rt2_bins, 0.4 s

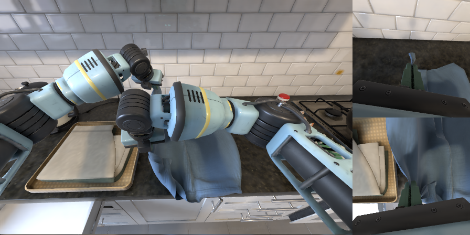R 403 96 1039, 24 5 -97, 19 -98 0, 3. L 685 99 1118, 63 -14 -76, -21 -98 0, 3. Base. Head 0 42. Camera 141 0 1412, 74 0 -67, 0 -100 0

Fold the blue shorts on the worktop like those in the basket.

0 128 128 128 128 128 128 247 128 128 128 128 128 128 255 128 134 128 128 128
